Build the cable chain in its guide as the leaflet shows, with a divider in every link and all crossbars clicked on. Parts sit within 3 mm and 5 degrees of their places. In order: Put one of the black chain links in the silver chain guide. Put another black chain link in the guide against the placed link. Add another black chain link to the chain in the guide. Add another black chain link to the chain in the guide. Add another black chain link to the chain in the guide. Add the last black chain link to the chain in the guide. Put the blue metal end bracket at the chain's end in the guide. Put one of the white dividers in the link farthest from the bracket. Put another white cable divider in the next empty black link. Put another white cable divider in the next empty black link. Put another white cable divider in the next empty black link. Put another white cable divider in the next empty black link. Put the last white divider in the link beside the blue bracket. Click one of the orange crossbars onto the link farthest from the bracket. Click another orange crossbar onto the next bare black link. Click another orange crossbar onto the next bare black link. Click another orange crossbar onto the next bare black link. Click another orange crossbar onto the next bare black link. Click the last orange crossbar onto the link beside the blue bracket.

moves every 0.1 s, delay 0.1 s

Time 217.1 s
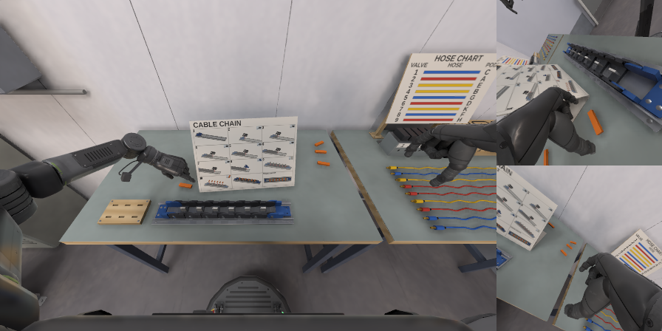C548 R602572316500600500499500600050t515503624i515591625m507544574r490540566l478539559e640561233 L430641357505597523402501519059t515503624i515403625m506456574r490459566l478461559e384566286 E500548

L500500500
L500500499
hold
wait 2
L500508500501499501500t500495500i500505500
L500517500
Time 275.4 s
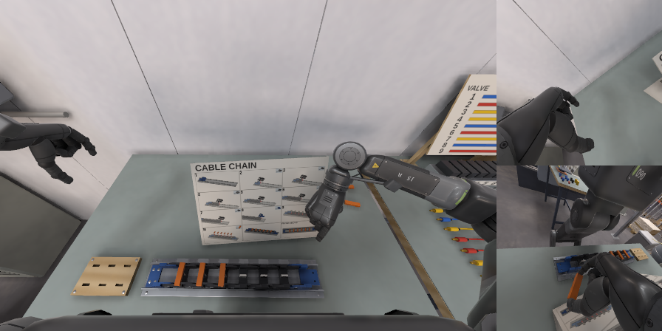C548 R554621297517598490438503422034t515513624i515580625m507545562r490543556l478542551e623573283 L401573316500600500501500400048t515497624i515410626m507457574r490460566l478461560e365553228 E500548

R447511478498478496500
R446510477498479496500e438517541
R445511477499480497500
R446511477500482497500
R449511477500484497500
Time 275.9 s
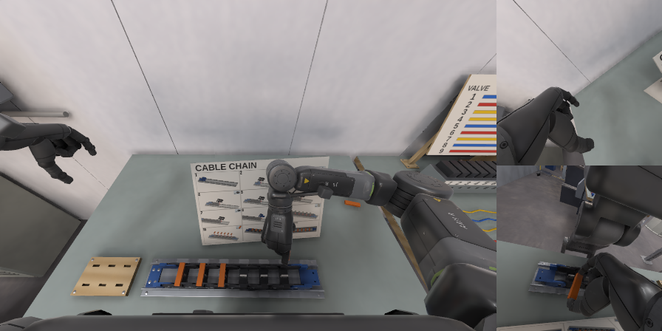C548 R527627285528596496473504404034t515513624i515580625m507545562r490543556l478542551e593583304 L401573316500600500501500400048t515497624i515410626m507457574r490460566l478461560e365553228 E500548

R452510478500485498500e433506515
R459509482500489499500e443496512
R466508485500492499500
R475507489500494500500
R483506492500496500500
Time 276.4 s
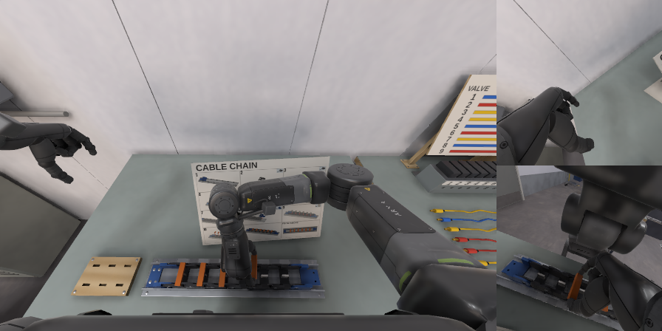C548 R504632275533594504496505400034t515513624i515580625m507545562r490543556l478542551e561586311 L402573316500600501501501400048t515497624i515410626m507457574r490460566l478461560e366553228 E500548

R491505496
R496504498500499501500
R500503499
hold
R501500500
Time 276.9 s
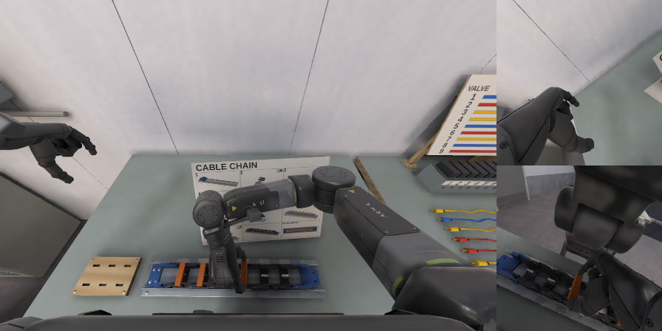C548 R499635273533594505500505400034t515513624i515580625m507545562r490543556l478542551e554587310 L402573316500600501501501400048t515497624i515410626m507457574r490460566l478461560e366553228 E500548

hold
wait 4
R502500501
hold
hold
hold
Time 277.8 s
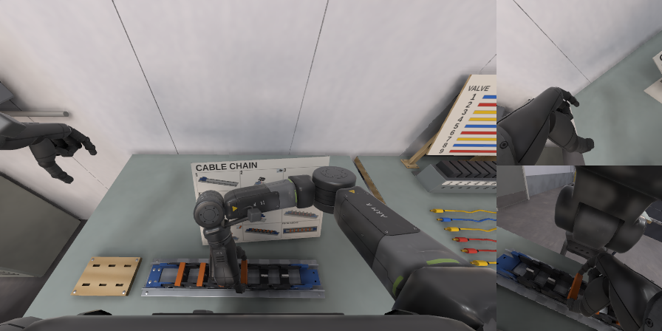C548 R499635273532594505500505400034t515513624i515580625m507545562r490543556l478542551e555587310 L402573316500600501501501400048t515497624i515410626m507457574r490460566l478461560e366553228 E500548

R501505500
R501511500500501500500
R501512500
R501509500
R501506499
R500504499
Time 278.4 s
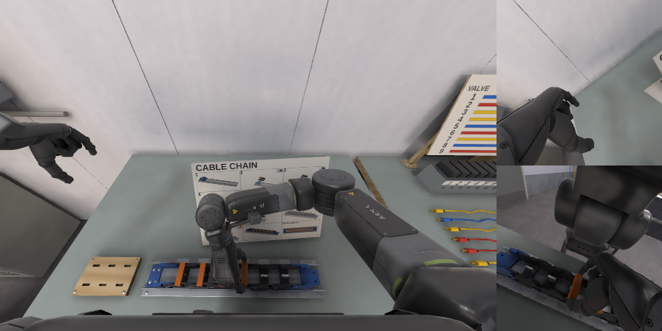C548 R499640273533594505499505400034t515513624i515580625m507545562r490543556l478542551e555589309 L402573316500600501501501400048t515497624i515410626m507457574r490460566l478461560e366553228 E500548

R499502499
R499502499
R499501498500500501500
R500501498500500503500
R502501498499499509500
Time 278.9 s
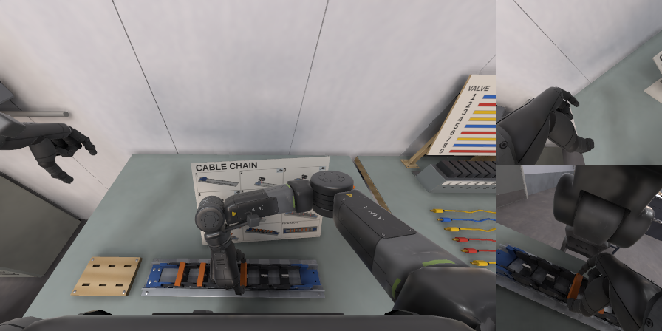C548 R498642273532595505499505400034t515513624i515580625m507545562r490543556l478542551e555590309 L402573316500600501501501400048t515497624i515410626m507457574r490460566l478461560e366553228 E500548

R504501499498499516500
R506501501496500521500
R507502502495500522500
R506504501497500515500
R503506501
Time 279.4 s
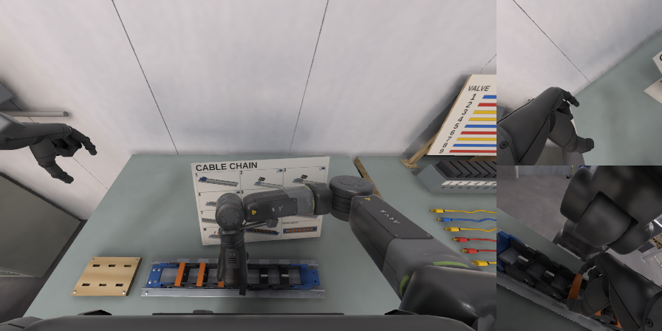C548 R499643273505600500499500400034t515513624i515580625m507545562r490543556l478542551e568593307 L402573316500600501501501400048t515497624i515410626m507457574r490460566l478461560e366553228 E500548

hold
hold
R502501501
R502497501
R502495500
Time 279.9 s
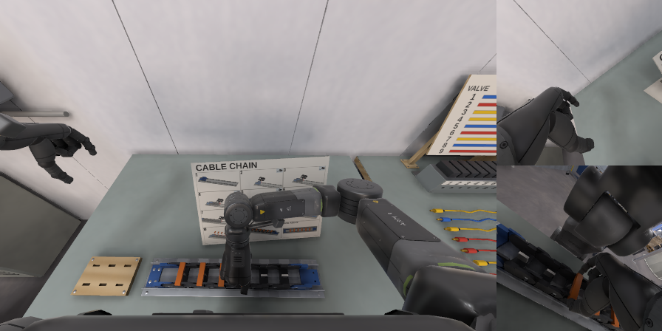C548 R499643273500600499499499400034t515513624i515580625m507545562r490543556l478542551e572594306 L402573316500600501501501400048t515497624i515410626m507457574r490460566l478461560e366553228 E500548

R501494500
hold
R501497500
hold
hold
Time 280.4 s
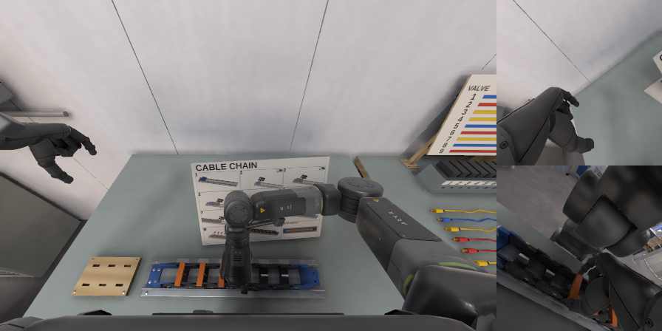C548 R499641273500600499499499400034t515513624i515580625m507545562r490543556l478542551e571593306 L402573316500600501501501400048t515497624i515410626m507457574r490460566l478461560e366553228 E500548

hold
R501503500
R500506500
R500507500
R500505500
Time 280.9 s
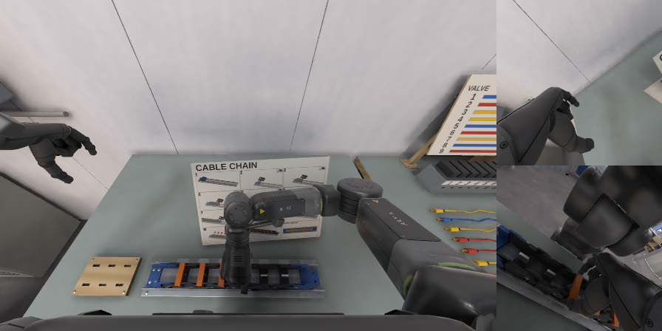C548 R499643273500600499499499400034t515513624i515580625m507545562r490543556l478542551e571594306 L402573316500600501501501400048t515497624i515410626m507457574r490460566l478461560e366553228 E500548

R501504501
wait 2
R501502501t501516498i501485498
R501501501t500499500i500499500
Ri500501500
R501501500t500498500i500501500
R501499500t500498500i500501500
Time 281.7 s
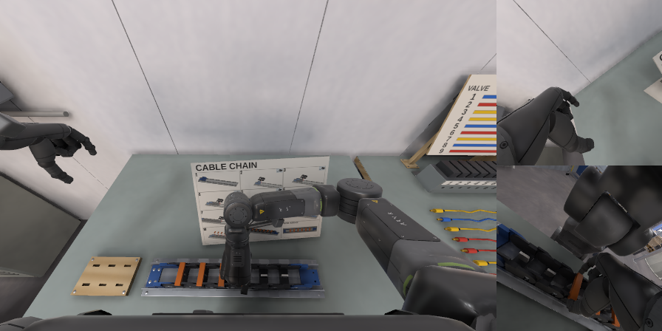C548 R499643273500600499499499400037t515511624i515582625m507545562r490543556l478542551e571594306 L402573316500600501501501400048t515497624i515410626m507457574r490460566l478461560e366553228 E500548

R501496500t500497500i500502500
R501491500t500492500i500508500m500499504r500498504l500499503
R503488501500499500500t500488500i500513500m500498507r500499504
R515484504500497500500t500488500i500512500m500499508r500498507l501498506
R529483507499494500500m500499507r500500504l501499503
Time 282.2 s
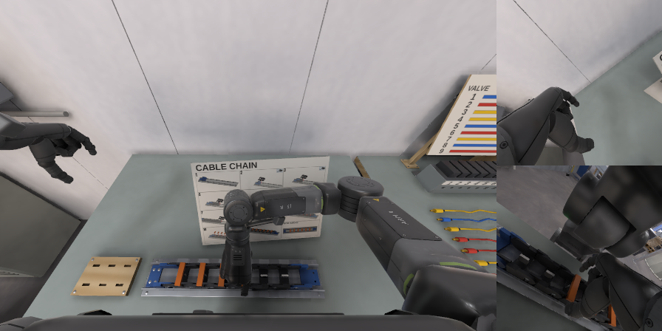C548 R500640273500600499501499400052t514502625i515593626m507544567r490542559l478541553e571592307 L402573316500600501501501400048t515497624i515410626m507457574r490460566l478461560e366553228 E500548

R544486511500490500500m500500505r500500504l500500503
R554491514500487500500r500500502l500500502
R559495516500484500500r500500502
R559498515500483500500r500500502
R558500515500482499500l501500501
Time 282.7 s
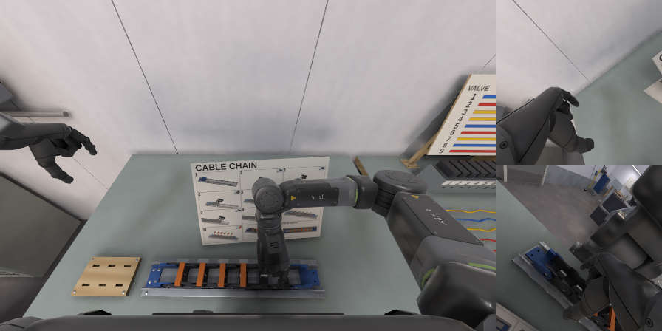C548 R524634280500600499522499402059t514496624i515597625m507543574r490541564l478540558e589585305 L402573316500600501501501400048t515497624i515410626m507457574r490460566l478461560e365553228 E500548

R558500515500481499500r500499501e535475489
R557500515500480499500e532465492
R557500515500479499500r500499501l500499501e531463490
R557500515500479499500e529464487
R556500516500479500500e527469483
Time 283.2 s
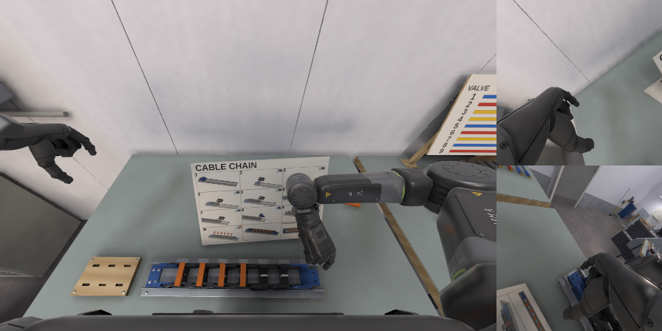C548 R556635289500600499557499418059t514496624i515597625m507543574r490540566l478539559e611567298 L401573316500600501501501400048t515497624i515410626m507457574r490460566l478461560e365553228 E500548

R556501517500479500500e526469481
R556501518500479499500e526476477
R555500522500479499500e525482474
R553500526500479499500
R551500532501480499500
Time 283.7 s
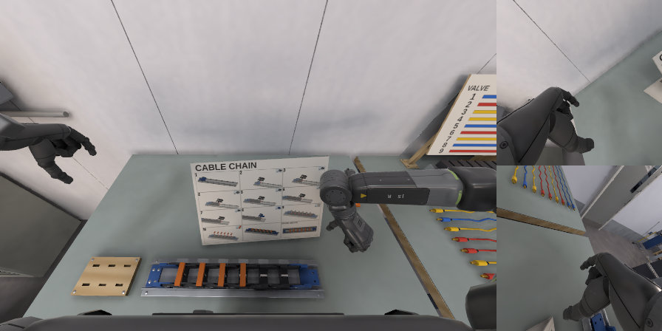C548 R583635300500600499583499444059t514496624i515597625m507543574r490540566l478539560e624556285 L401573316500600501501501400048t515497624i515410626m507457574r490460566l478461560e365553228 E500548

R548500537501481499500
R541499544500483499500
R535499551500484499500
R527501553501486500500
R522503552501488500500
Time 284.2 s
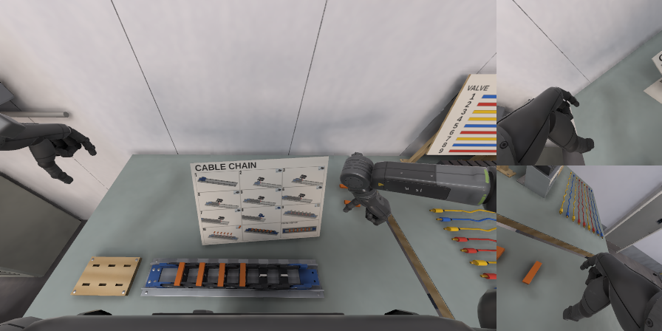C548 R603635322500600499595500470059t514496624i515597625m507543574r490540566l478539560e627553281 L401573316500600501501501400048t515497624i515410626m507457574r490460566l478461560e365553228 E500548

R517507544501493499500
R513512535501497499500
R508515523
R504515513501499500500
R502511505
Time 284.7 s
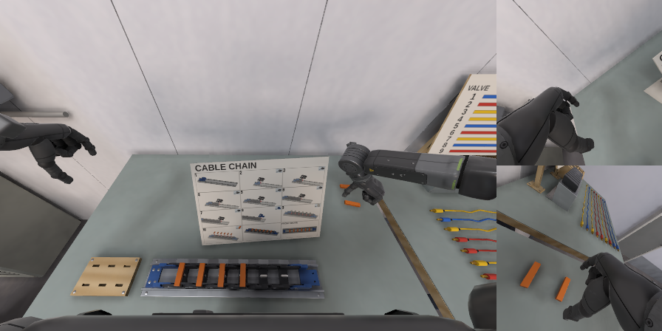C548 R608640337500600499597499476059t515496624i515597625m507543574r490540566l478539560e623555287 L401573316500600500501500400048t515497624i515410626m507457574r490460566l478461560e365553228 E500548

R501507501
R501504500
hold
hold
R500500500
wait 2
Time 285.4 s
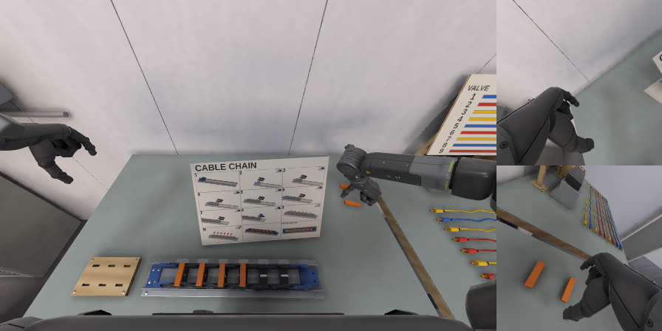C548 R609643338501600500597499477059t515496624i515597625m507543574r490540566l478539560e622557288 L401573316500600500501500400048t515497624i515410626m507457574r490460566l478461560e365553228 E500548

hold
hold
hold
R499499500
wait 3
R501507499t500505500i500495500
R501515498
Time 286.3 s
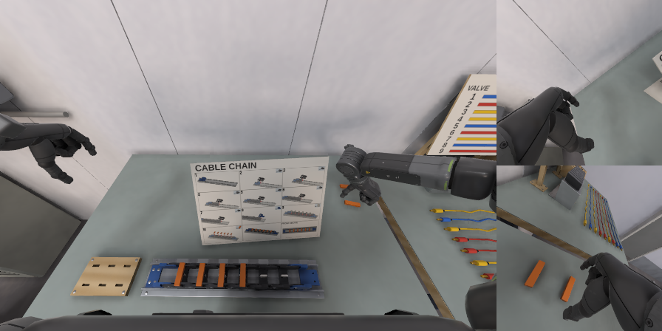C548 R608643338501600500597499477059t515496624i515597625m507543574r490540566l478539560e621557288 L401573316500600500501500400048t515497624i515410626m507457574r490460566l478461560e365553228 E500548

R501519498i500495500
R501517500t500504500i500495500
R501513500501501501500t500504500i500495500
R500507500t500504500i500495500
R500503499t500504500i500495500
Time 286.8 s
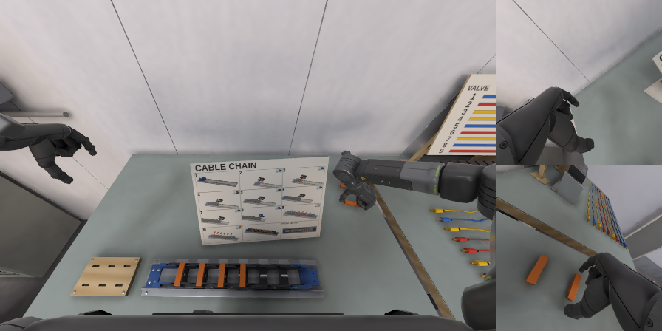C548 R609652338500600500597500476047t515504624i515588625m507543574r490540566l478539560e620561290 L401573316500600500501500400048t515497624i515410626m507457574r490460566l478461560e365553228 E500548

Rt500504500i500495500
Rt500504500i500495500
Rt500504500i500495500
Rt500504500i500495500
Rt500504500i500495500
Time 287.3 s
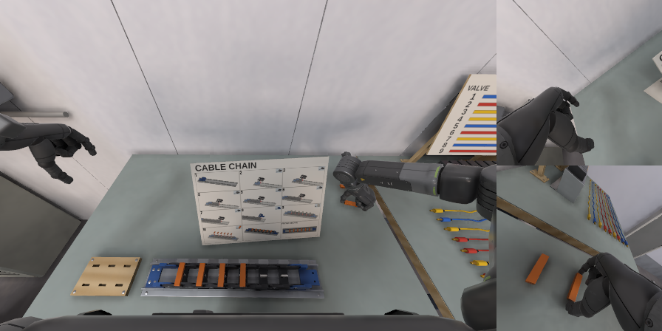C548 R608652338500600500597500476039t515509624i515581625m507543574r490540566l478539560e620561290 L401573316500600501501501400048t515497624i515410626m507457574r490460566l478461560e365553228 E500548

Ri501495500
Rt501515499i502485498m500500498r500500498l501501498
Rt502526496i503475495m500500497r500500497
Rt503530495i503472493m500500497l501501497
Rt503531494i503471492m500500497r500500497
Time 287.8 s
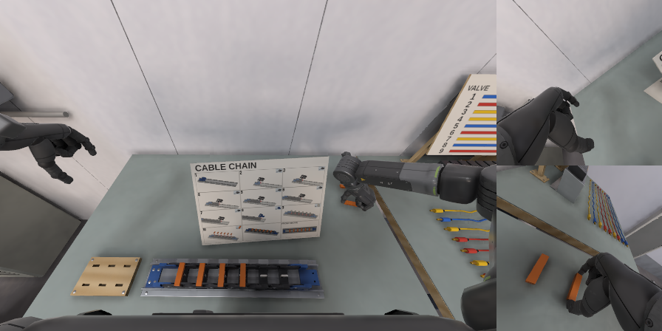C548 R608652338500600500597500476035t515511624i515578625m507544571r490540564l479540558e620561290 L401573316500600500501500400048t515497624i515410626m507457574r490460566l478461560e365553228 E500548

R500499500i503470492m500500497r500500497l500500498
R500497500m500500497l500500498
R500493500m500500497r500500497l500500498
R501488500
R501484499m500500497r500501497l500501498
R500480499
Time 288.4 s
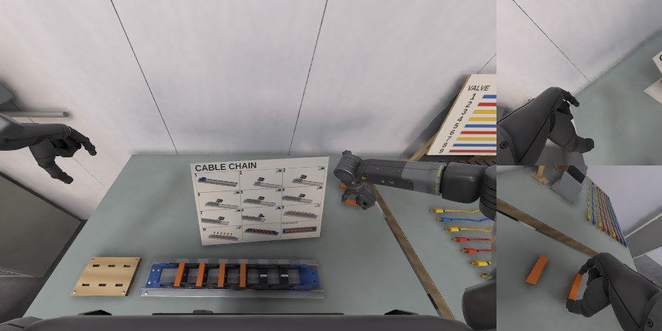C548 R608650338500600500597500476034t515511625i515578625m507544567r490540560l479540554e620560289 L401573316500600500501500400048t515497624i515410626m507457574r490460566l478461560e365553228 E500548

R500477500
R500476500m500501498r500501498l500501498
R501477500
R500482500
R500488500r500501499
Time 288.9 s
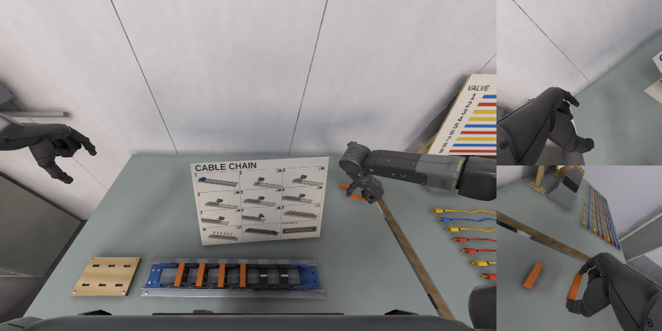C548 R608639338500600501597500476035t515511625i515578625m507544563r490541557l478542552e623555286 L401573316500600500501500400048t515497624i515410626m507457574r490460566l478461560e365553228 E500548

hold
hold
hold
R497498492
R492495483
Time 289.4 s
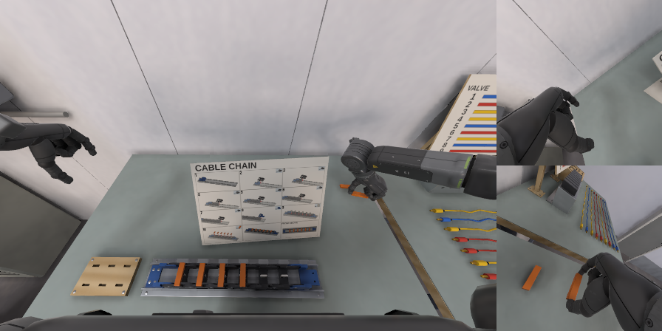C548 R608636338500600500597500476035t515511625i515578625m507545563r490542556l478542551e624554285 L401573316500600500501500400048t515497624i515410626m507457574r490460566l478461560e365553228 E500548

R486493473501503500500
R481492466501507499500
R472491459502511499500e504496495
R464491456503515500500
R459493457504518499500
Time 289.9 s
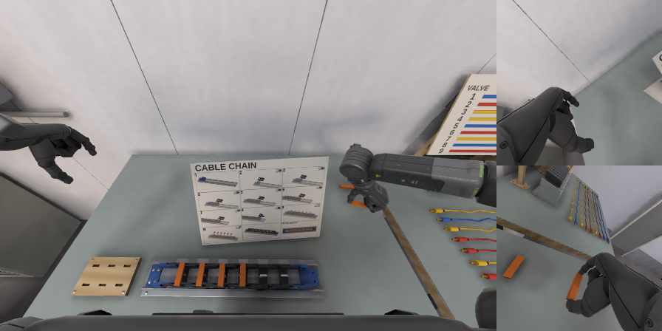C548 R600633324501600503595500468035t515511625i515578625m507545563r490542556l478542551e626553282 L401573316500600501501501400048t515497624i515410626m507457574r490460566l478461560e365553228 E500548

R456495460504520499500
R453498465504522498500e482502525
R452499468504523498500e476501530
R451500472504523497500e472505532
R449501474504523498500e468511531
